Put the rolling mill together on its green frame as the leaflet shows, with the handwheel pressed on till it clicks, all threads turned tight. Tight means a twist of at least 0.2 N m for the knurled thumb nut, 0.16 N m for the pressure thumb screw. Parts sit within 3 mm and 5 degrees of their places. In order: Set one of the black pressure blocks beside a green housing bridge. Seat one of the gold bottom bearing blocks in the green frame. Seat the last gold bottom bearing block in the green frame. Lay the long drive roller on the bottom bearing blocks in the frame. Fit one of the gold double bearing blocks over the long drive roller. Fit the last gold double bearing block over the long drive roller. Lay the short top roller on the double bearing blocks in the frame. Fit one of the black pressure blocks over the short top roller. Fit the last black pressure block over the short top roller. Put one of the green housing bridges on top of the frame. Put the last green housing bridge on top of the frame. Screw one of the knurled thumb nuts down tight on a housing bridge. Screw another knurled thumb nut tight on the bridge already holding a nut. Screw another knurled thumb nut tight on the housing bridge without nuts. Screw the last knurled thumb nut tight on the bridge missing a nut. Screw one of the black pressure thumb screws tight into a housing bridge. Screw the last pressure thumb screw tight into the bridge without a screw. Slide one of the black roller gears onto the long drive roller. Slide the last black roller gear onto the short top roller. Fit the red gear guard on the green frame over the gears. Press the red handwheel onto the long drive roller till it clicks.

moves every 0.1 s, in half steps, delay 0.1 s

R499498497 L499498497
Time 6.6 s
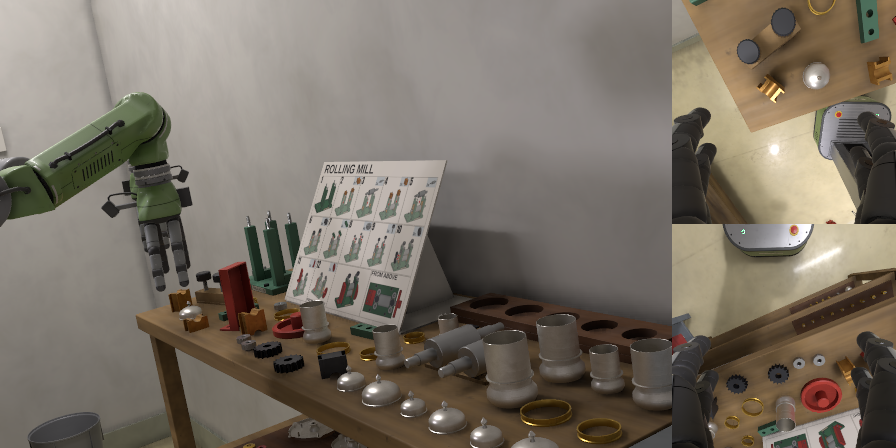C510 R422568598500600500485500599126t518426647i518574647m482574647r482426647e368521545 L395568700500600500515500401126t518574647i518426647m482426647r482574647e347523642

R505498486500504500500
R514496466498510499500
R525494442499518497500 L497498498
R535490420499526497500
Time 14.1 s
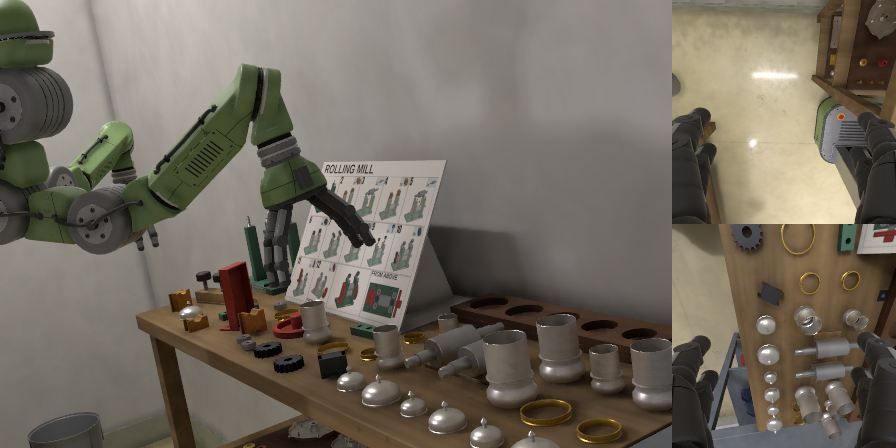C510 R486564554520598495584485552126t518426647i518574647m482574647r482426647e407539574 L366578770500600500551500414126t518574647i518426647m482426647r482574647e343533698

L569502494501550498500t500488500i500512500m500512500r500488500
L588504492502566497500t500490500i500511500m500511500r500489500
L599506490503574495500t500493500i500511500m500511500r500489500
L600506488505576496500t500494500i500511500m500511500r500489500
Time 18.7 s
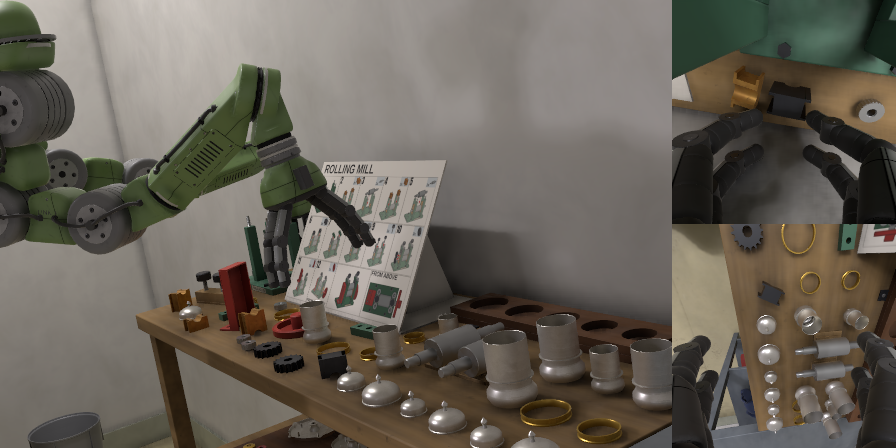C510 R486564554520598495584485552126t518426647i518574647m482574647r482426647e407539574 L478596734525597503442512580038t518527646i518473646m482473646r482527647e393536697

L497530501
L496522499t500498500i500502500m500502500r500497500
Lt500496500i500504500m500504500r500495500
L498500499t500496500
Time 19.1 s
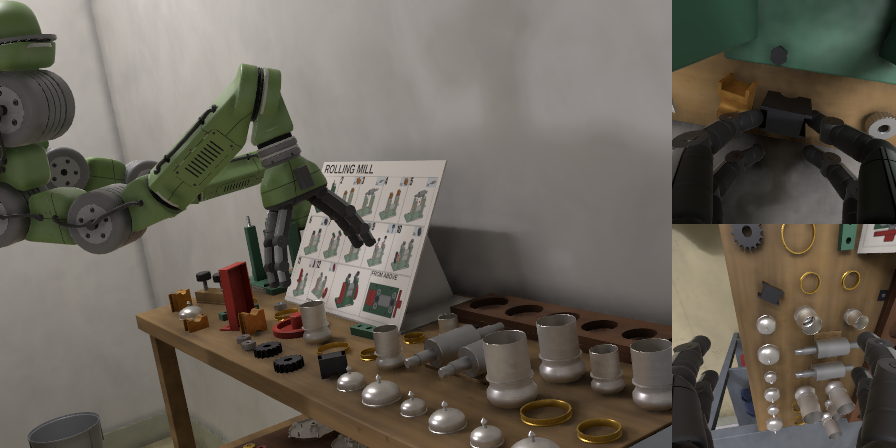C510 R486564554520598495584485552126t518426647i518574647m482574647r482426647e407539574 L478602734525597503442512580036t518526646i518474646m482474646r482525647e393537697

Lt500496500i500499500m500504500r500495500
Lt500496500m500504500r500495500
Lt500501500m500504500r500495500
Lm500504500r500495500
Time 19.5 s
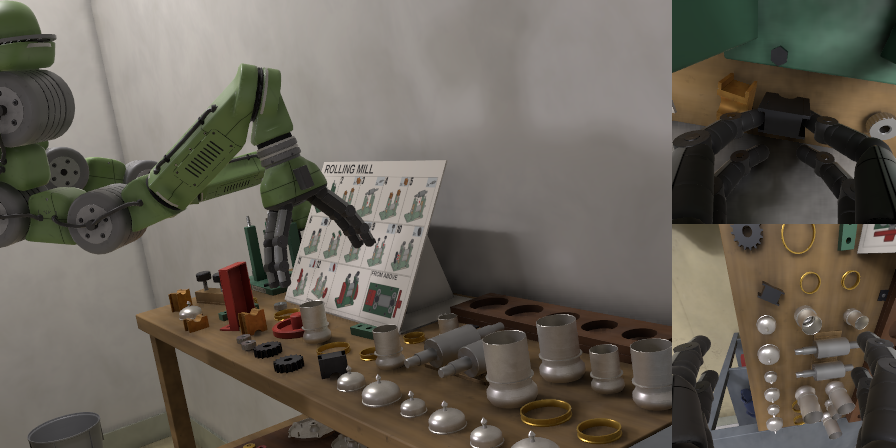C510 R486564554520598495584485552126t518426647i518574647m482574647r482426647e407539574 L478602734525597504442512580031t518521646i518474646m482479646r482519647e394537697

Lm500504500r500495500
Lm500504500r500495500
Lm500504500r500495500
Lm500504500r500495500
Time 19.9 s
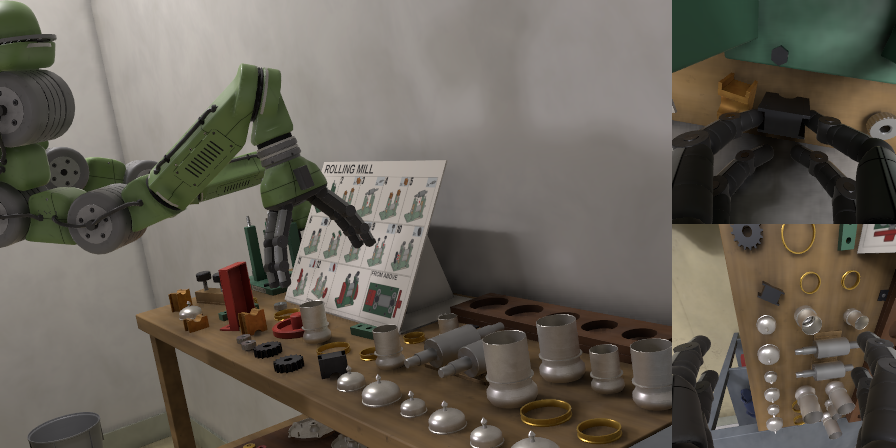C510 R486564554520598495584485552126t518426647i518574647m482574647r482426647e407539574 L478602734525597504442512580035t518524646i518473646m482484646r482514647e393537697

Lm500504500r500495500
Lm500504500r500495500
Lm500504500r500495500
Lm500504500r500495500
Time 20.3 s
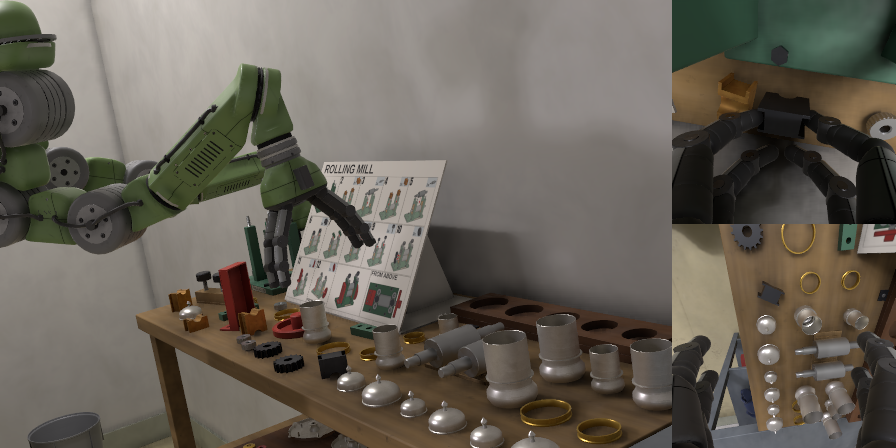C510 R486564554520598495584485552126t518426647i518574647m482574647r482426647e407539574 L478602734525597504442512580035t518524646i518473646m482488646r482508647e393537697

Lm500504500r500497500
Lm500504500
Lm500505500
Lm500501500r500498499
Lt500486496i500520494m500519490r500479489
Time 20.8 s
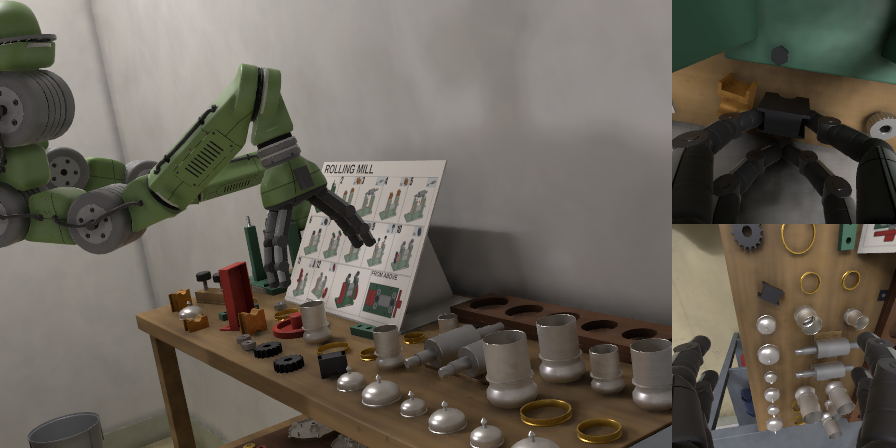C510 R486564554520598495584485552126t518426647i518574647m482574647r482426647e407539574 L478602734525597504442512580035t518524646i518473646m482492647r482506647e393537697

Lt500498500i500502500m500504499r500498499
Li500499501m500503499r500497499
L497496501t500487495i500519493m500522488r500478487
L497488501t500473487i500538481m500538473r500462472
L497478501t500471485i500540477m500541469r500459467
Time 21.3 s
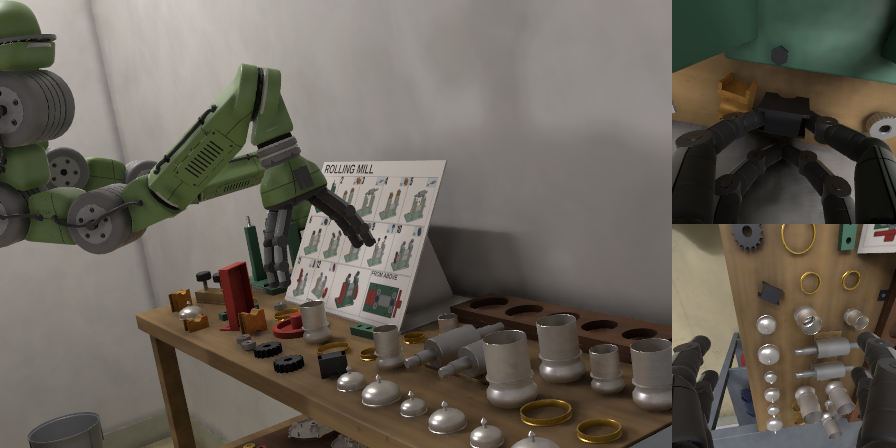C510 R486564554520598495584485552126t518426647i518574647m482574647r482426647e407539574 L478602734525597504442512580027t518520646i518478646m482493646r482504647e394537697

L497464501t500470484i500541476m500542467r500458465
L496454499t500469483m500542466r500458464
L496450499t500468482i500544473m500544463r500456461
L498456499
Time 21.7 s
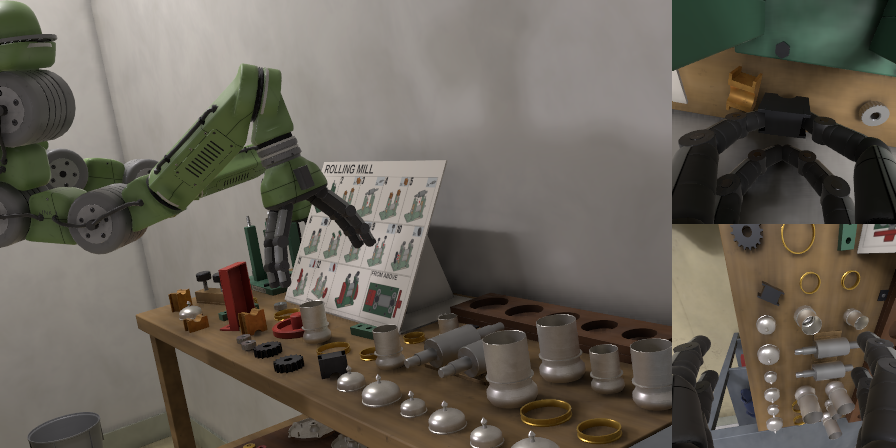C510 R486564554520598495584486552126t518426647i518574647m482574647r482426647e407539574 L478596734525597504442512580023t518519645i518480645m482494646r482503646e393536697

L498474499
hold
hold
L495476497500504500500
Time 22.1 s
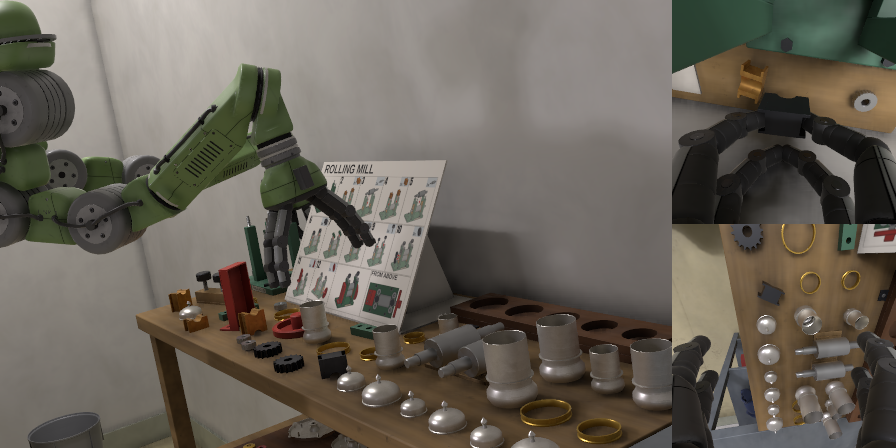C510 R486564554520598495584485552126t518426647i518574647m482574647r482426647e407539574 L478590734525597504442512580023t518519645i518480645m482494646r482503646e393535697

L491448492500510500500
L489422488501518503500
L487404484502522504500
L485394480502524504500
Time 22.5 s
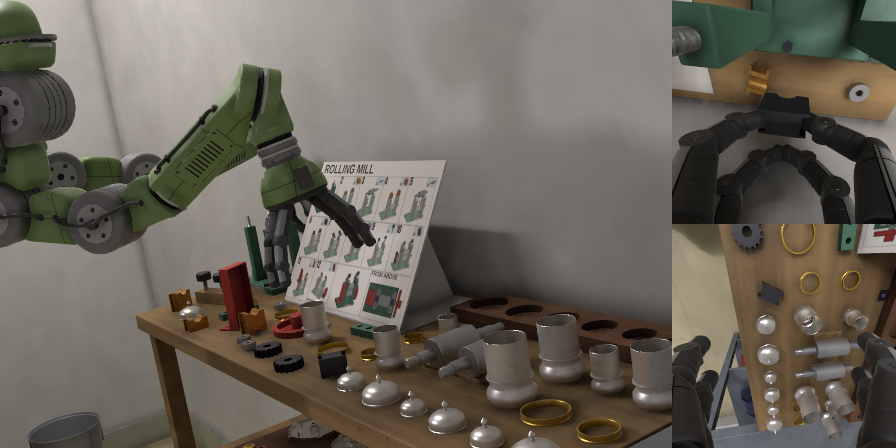C510 R486564554520598495584486552126t518426647i518574647m482574647r482426647e407539574 L477581733524597502447511584023t519519645i518480645m482494646r482503646e393532696

L481398475499526504500
L478410465498526503500
L472426456498522503500
L467454449497518505500
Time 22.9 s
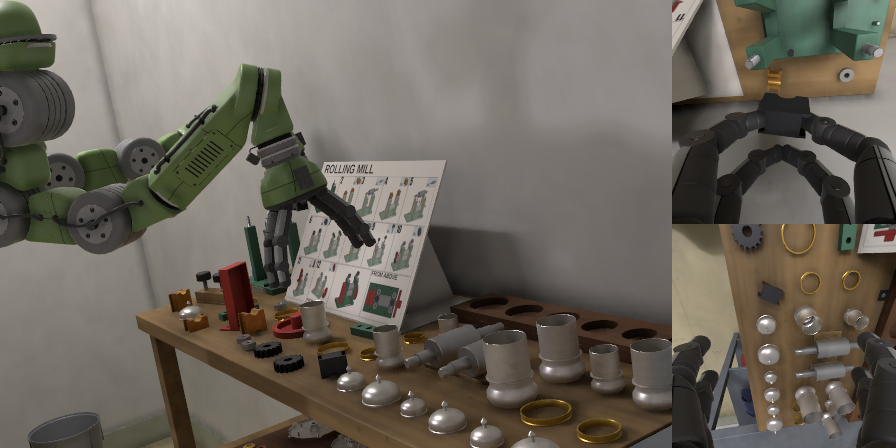C510 R486564554520598495584486552126t518426647i518574647m482574647r482426647e407539574 L474560727523597499464509593023t519519645i518480645m482494646r482503646e393524695

L465480442495516504500
L456502429493516503500
Re502498501 L448510416493516503500e463532462
L444514411493520503500e455526460
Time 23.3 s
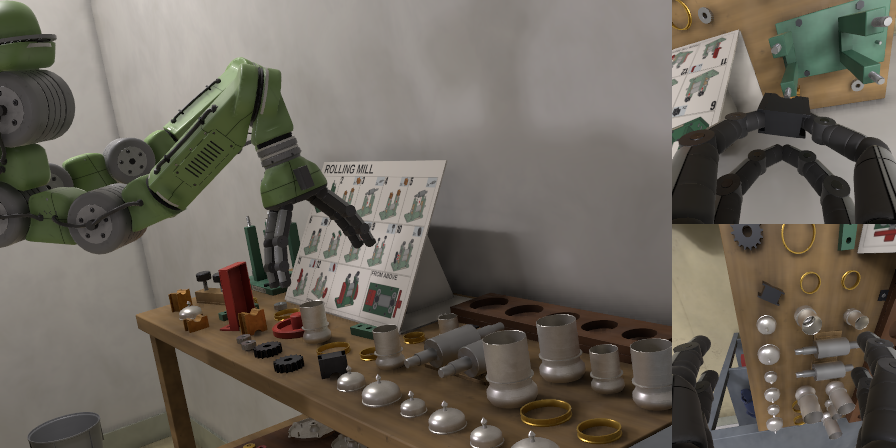C510 R486564554520598495584486552126t518426647i518574647m482574647r482426647e407539574 L466555714521598494475511596023t519519645i518480645m482494646r482503646e388525690

Re503504499 L443518410493524503500
L440522411495528504500
L438528414495534504500
L438530421496544502500
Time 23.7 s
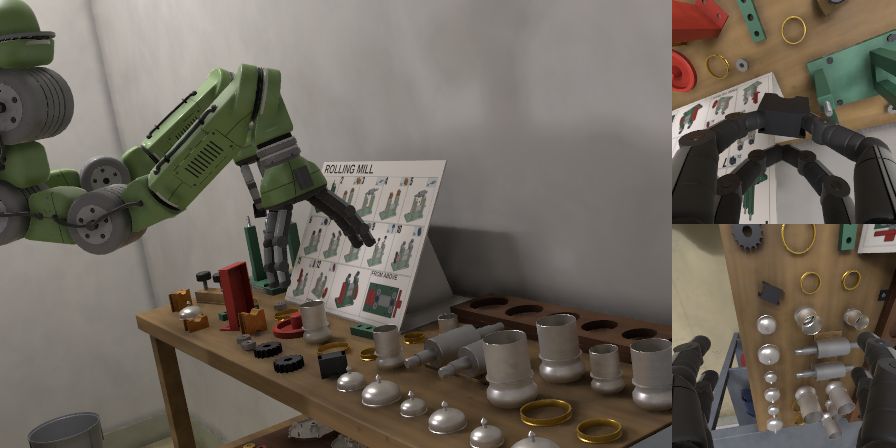C510 R486564554520598495584486552126t518426647i518574647m482574647r482426647e407539574 L454559695519597488491514599023t519519645i518480645m482494646r482503646e376532680

L434536426499552502500
L437540440502558501500e449518475
L443544456503562499500e453520480
L451546476505564496500e459524486
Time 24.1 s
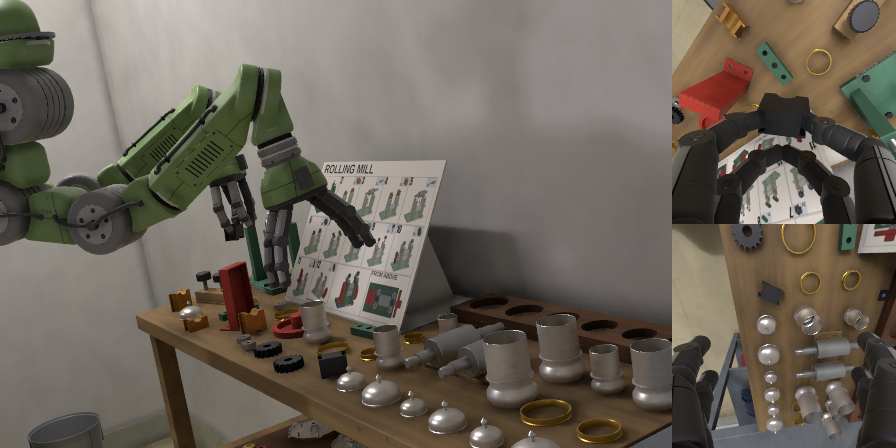C510 R486564554520598495584486552126t518426647i518574647m482574647r482426647e407539574 L441567679513598483527513595023t519519645i518480645m482494646r482503646e364537673

Re503500499 L455552491505564496500e464532492
L455566498501562496500
L457578500498558496500e460534495
L467572499498542496500
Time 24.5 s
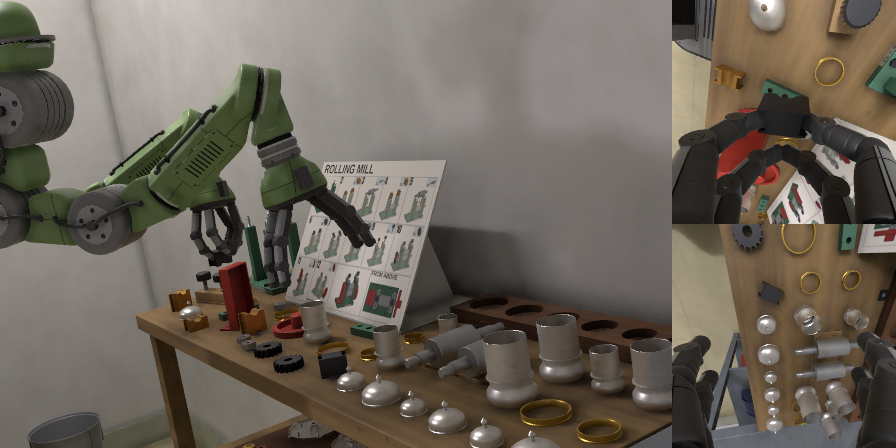C510 R486564554520598495584486552126t518426647i518574647m482574647r482426647e407539574 L431579676508598481568509573023t519519645i518480645m482494646r482503646e356545671

L477562499498526499500
L487556498498512499500
L496550499
L497542501
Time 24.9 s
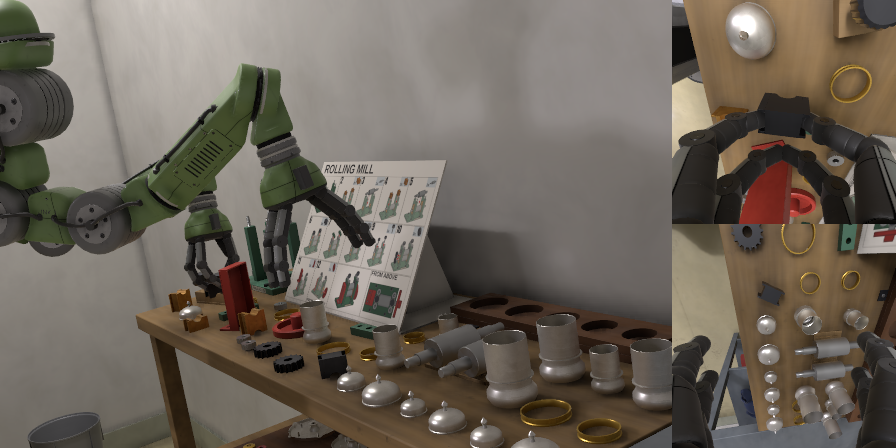C510 R486564554520598495584485552126t518426647i518574647m482574647r482426647e407539574 L426593676505597477582509556023t519519645i518480645m482494646r482503646e351551670

L497532501
L497522501
L497516501
hold
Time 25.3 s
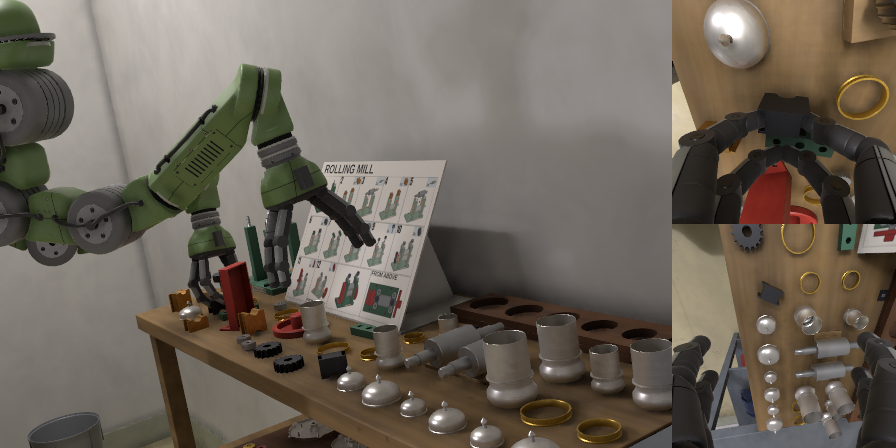C510 R486564554520598495584485552126t518426647i518574647m482574647r482426647e407539574 L426601676505597477582509556023t519519645i518480645m482494646r482503646e350555670

hold
L497498501
hold
L497500501t500475488i500535482m500536475r500464473
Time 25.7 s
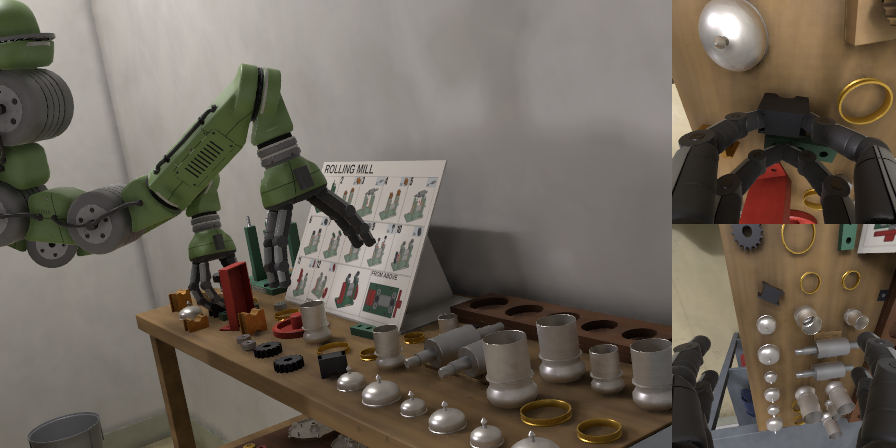C510 R486564554520598495584485552126t518426647i518574647m482574647r482426647e407539574 L426602676505597477582509556023t519519645i518480645m482494646r482503646e349556670

L497498501501502498500t500491497i500513496m500514494r500486493
Lt500501500i500500501m500500501r500501500
Lt500501500i500499500m500499500
Lt500501499i500499499m500499499r500501499
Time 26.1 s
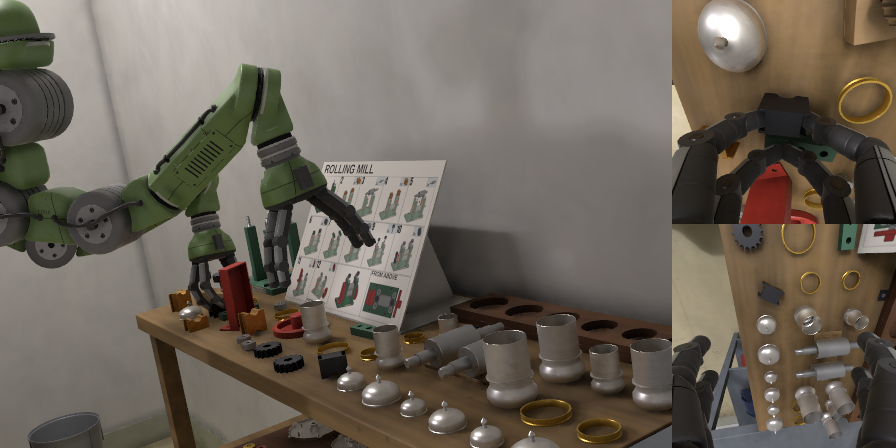C510 R486564554520598495584485552126t518426647i518574647m482574647r482426647e407539574 L426602676506597478583508556026t519520645i518478646m482493647r482505647e349556670

Lt500501499i500499499m500498499r500501499
L498496499t500505500i500495500m500494499r500506499
L498478499t500511501i500489501m500484500r500515500
L497460501502500501500t500505501i500495501m500487500
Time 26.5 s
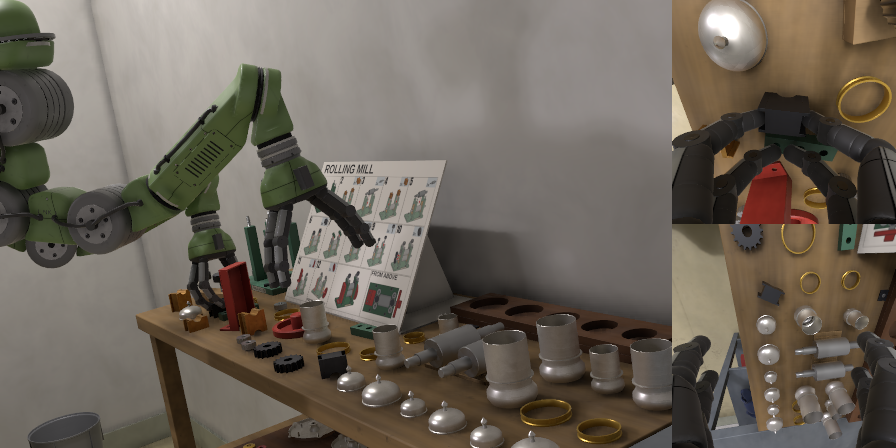C510 R486564554520598495584485552126t518426647i518574647m482574647r482426647e407539574 L426602676506597478583508556034t519525645i518474645m482489646r482509646e349556670

L497450498505502503500t500504501i500496501m500488501r500514501
L496452492512506503500t500500501i500501501
L490468483529516507500t500499500i500502500
L486486474547528513500t500497500i500504500
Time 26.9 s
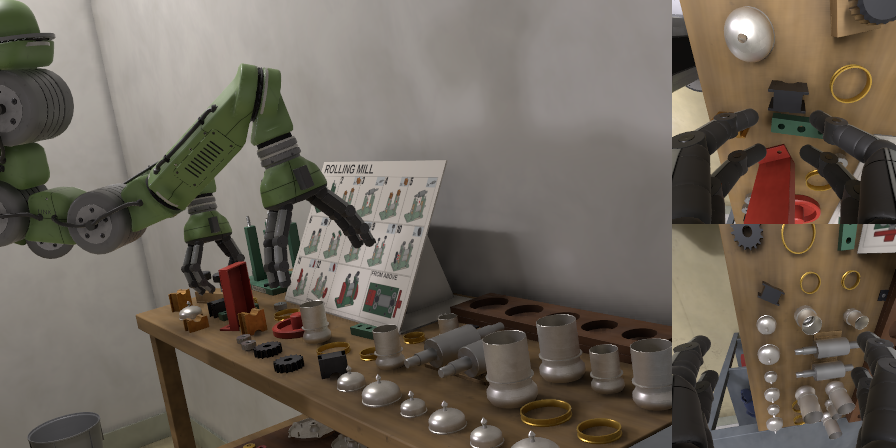C510 R486564554520598495584485552126t518426647i518574647m482574647r482426647e407539574 L425592675503599485584505553045t519530646i518469647m482475647r482524647e350551670

L482496466563540511500t500496500i500504500
L480498462570548507500r500501500
L477500463570554500500
L476502467568560493500
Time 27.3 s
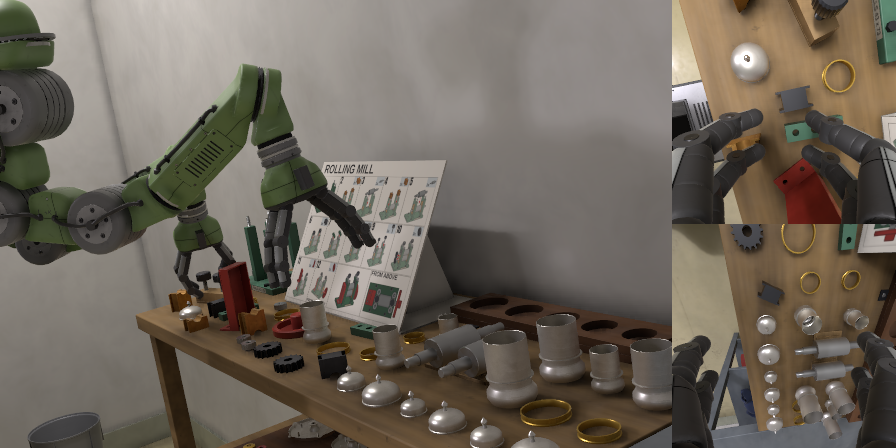C510 R486564554520598495584486552126t518426647i518574647m482574647r482426647e407539574 L422591669500595531597492524037t519526646i518473647m482474647r482526647e350552663

L476504471566564489500
L476504474563566485500
L477506477560568483500
L479506478558568482500
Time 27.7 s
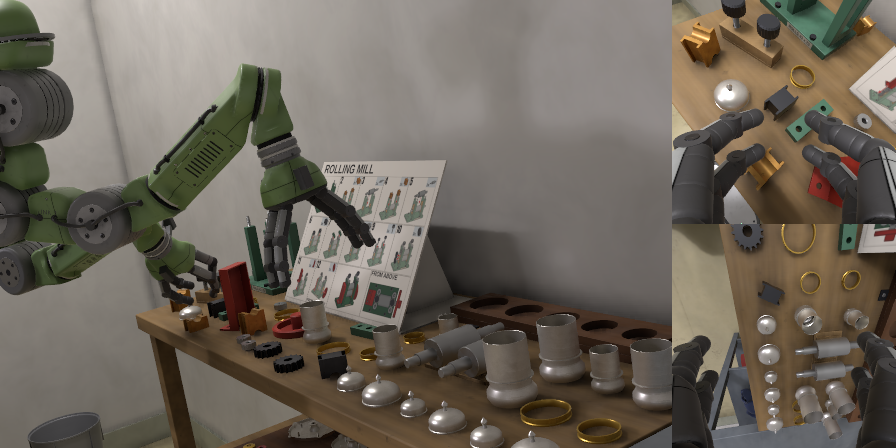C510 R486564554520598495584486552126t518426647i518574647m482574647r482426647e407539574 L418591663532569565594484471036t519526646i518474647m482474647r482526647e337565662

L479506481554570481500
L480506484551570482500
L482506488544558482500
L487506491536544483500
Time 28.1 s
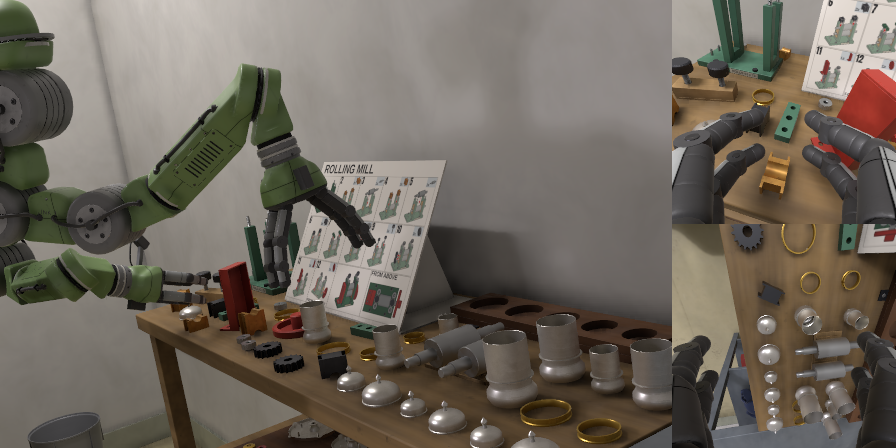C510 R486564554520598495584485552126t518426647i518574647m482574647r482426647e407539574 L415591659572536560566494425036t519526646i518474647m482474647r482526647e321567678

L493506495520524489500
L497504501507508497500
hold
hold
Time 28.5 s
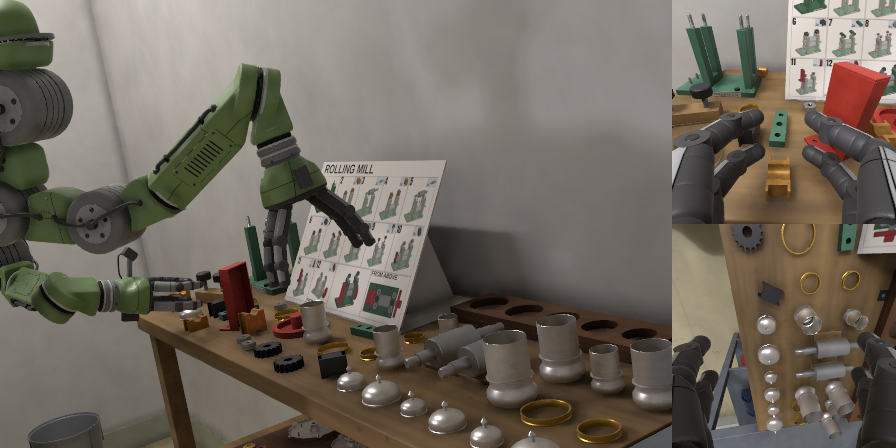C510 R486564554520598495584485552126t518426647i518574647m482574647r482426647e407539574 L414591658582524552553500415036t519526646i518474647m482474647r482526647e317566686

hold
hold
hold
L499500502
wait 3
L498518503
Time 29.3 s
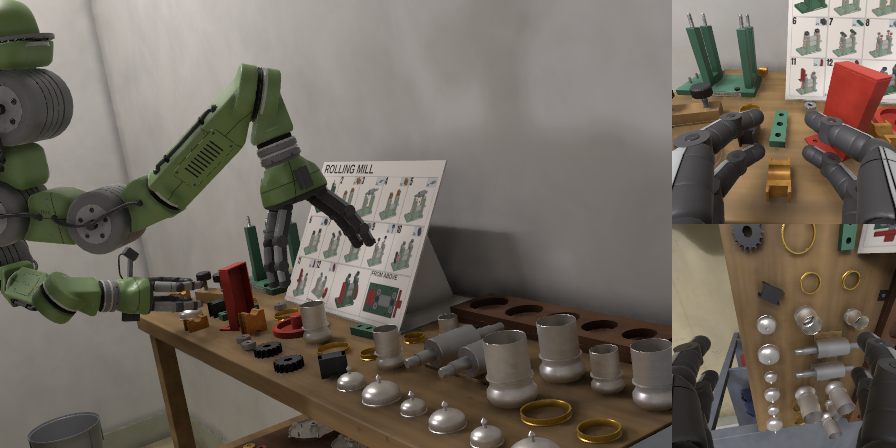C510 R486564554520598495584485552126t518426647i518574647m482574647r482426647e407539574 L414591658582524552553500416036t519526646i518474647m482474647r482526647e317566686

L495534507
L494542505
L496542502
L497532501
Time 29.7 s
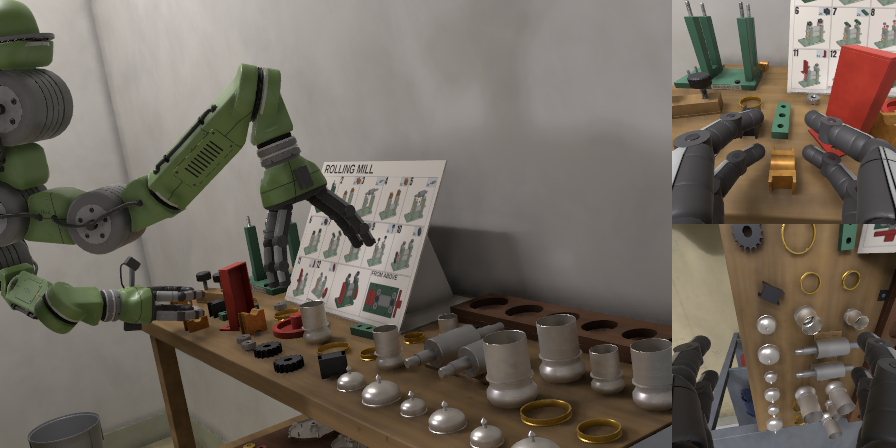C510 R486564554520598495584485552126t518426647i518574647m482574647r482426647e407539574 L414597659582524552554500416036t519526646i518474647m482474647r482526647e316567686

L497522501t500498500i500503500m500503500r500497500
L498512499t500492500i500509500m500509500r500491500
Lt500494500i500506500m500506500r500494500
Lt500491497i500514495m500515495r500485495
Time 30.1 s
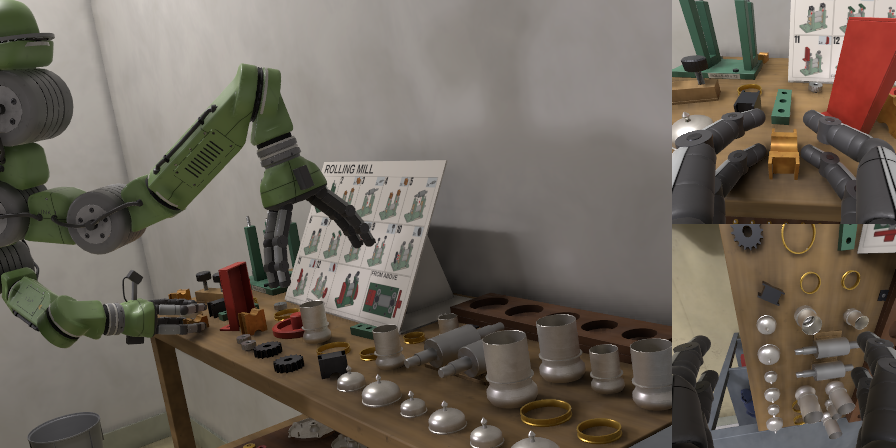C510 R486564554520598495584485552126t518426647i518574647m482574647r482426647e407539574 L414603659582524552554500416030t519523646i518477647m482477647r482523647e317567685

Lt500479491i500530485m500531485r500469485
Lt500470483i500542473m500544471r500456472
Lt500475485i500534477m500546469r500454469
Lt500482489i500523485m500543473r500458473
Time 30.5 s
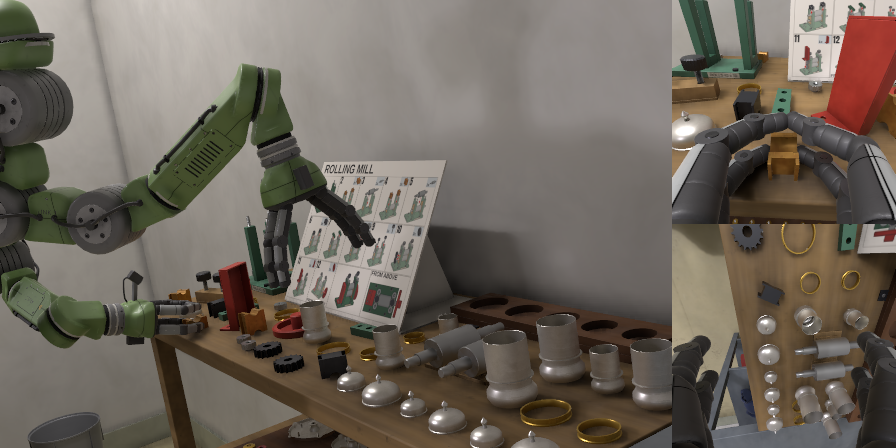C510 R486564554520598495584485552126t518426647i518574647m482574647r482426647e407539574 L414603659582524552554500416000t519507642i518498639m482483646r482517645e317567685

Lt500489493i500515491m500535480r500465481
Lt500495497i500506497m500527488r500473488
Lt500502500i500498501m500518493r500482493
Lt500508503i500488505m500508498r500492498
Lt500511503i500484506m500503499r500497499
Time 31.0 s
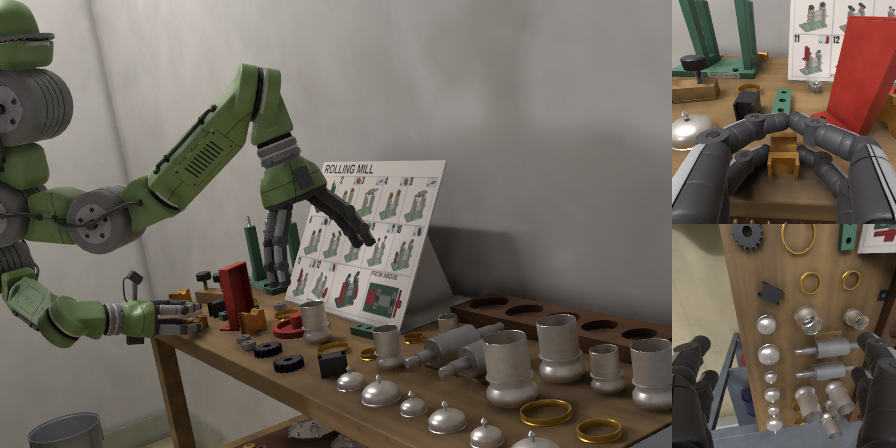C510 R486564554520598495584485552126t518426647i518574647m482574647r482426647e407539574 L414603659582524552554500416000t519510642i518496640m482482646r482518646e317567685

Lt500503501i500494502m500512496r500489496
Lt500485493i500519490m500531485r500470485
Lt500471484i500538475m500545470r500456471
Lt500475485i500533476m500546468r500454468
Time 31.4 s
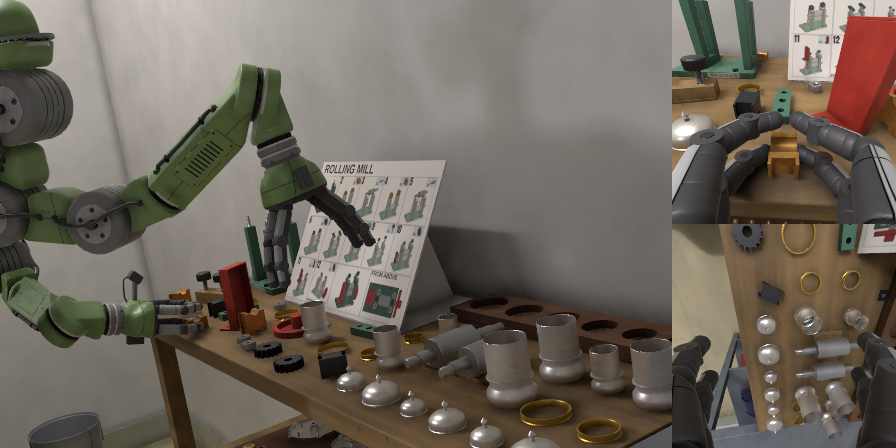C510 R486564554520598495584485552126t518426647i518574647m482574647r482426647e407539574 L414603659582524552554500416000t519508641i518496639m482483646r482518646e317567685

Lt500483490i500523484m500543472r500457472
L499496502t500490494i500514491m500536480r500464480
L499488502t500496498i500506497m500528487r500472487
L497478501t500503500i500497501m500519492r500481492
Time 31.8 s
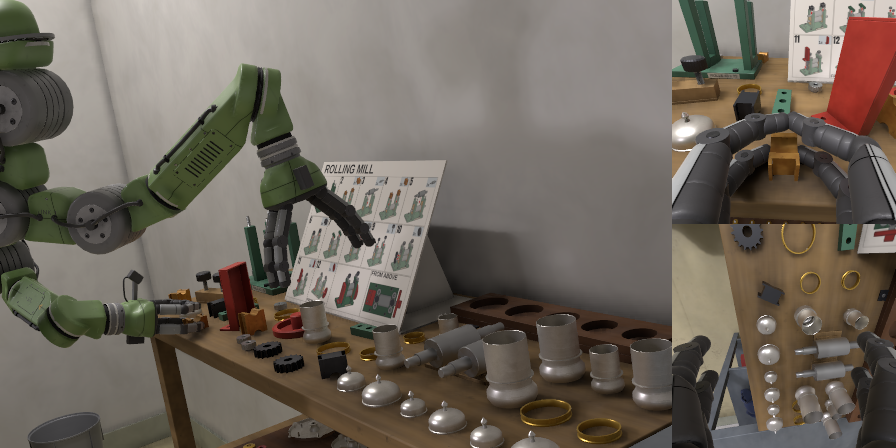C510 R486564554520598495584485552126t518426647i518574647m482574647r482426647e407539574 L414602659582524552554500416000t519508641i518498639m482483646r482518646e317567685

L497464501t500509503i500488505m500509497r500491497
L497454501t500512504i500483506m500503499r500497499
L498452499t500504502i500495503m500512496r500488496
L498458499t500485493i500520490m500531485r500470485
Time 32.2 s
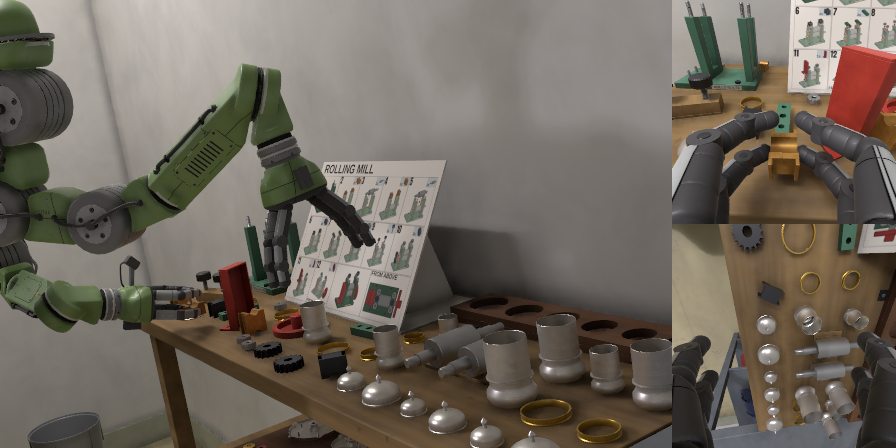C510 R486564554520598495584485552126t518426647i518574647m482574647r482426647e407539574 L414594659582525552553500415017t519518644i518485644m482481646r482519646e316566686

L497474501t500471484i500538474m500545470r500455471
Lt500475485i500533476m500546468r500454469
Lt500484490i500522485m500543472r500457472
Lt500490495i500514492m500536480r500464480
Lt500497499i500506498m500528487r500472487
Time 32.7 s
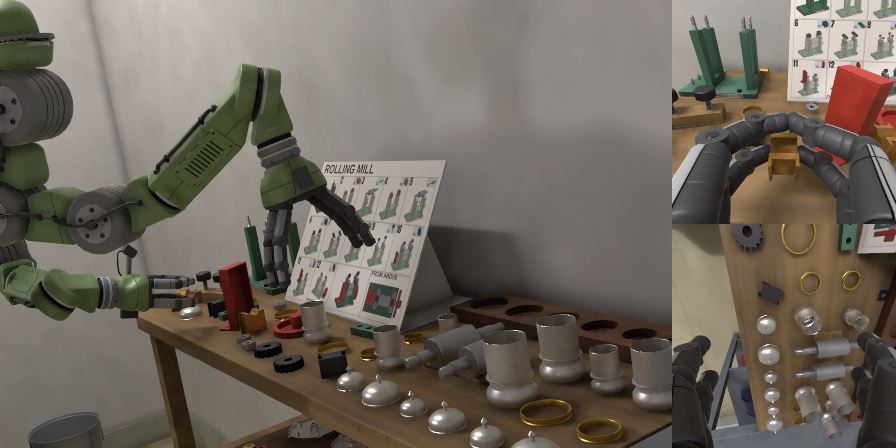C510 R486564554520598495584485552126t518426647i518574647m482574647r482426647e407539574 L414590659582524552553500416000t519507640i518498638m482483646r482518645e316565687

Lt500503501i500497502m500519492r500481493
Lt500510503i500488505m500509497r500491497 B500499500
Lt500513504i500483506m500503499r500497499 B499497500
Lt500502501i500496502m500514495r500486495 B498495500
Lt500483492i500521488m500532483r500468483 B497494500
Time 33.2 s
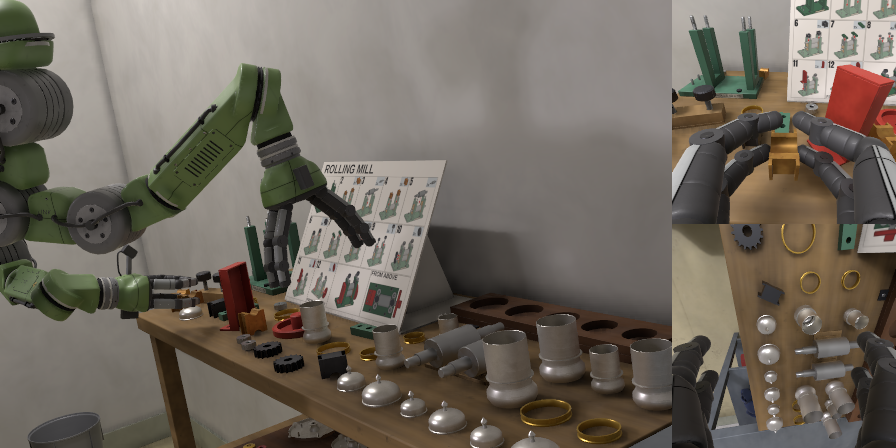C510 R486564554520598495584485552126t518426647i518574647m482574647r482426647e407539574 L414590659582524552553500416013t519517644i518488643m482482646r482519646e316565686

L499498497t500469483i500539473m500546469r500454469 B497493500
Lt500476486i500532477m500546468r500454468 B497492500
Lt500485492i500521487m500542473r500458474 B497491500
Lt500491495i500513493m500535480r500465481 B497491500
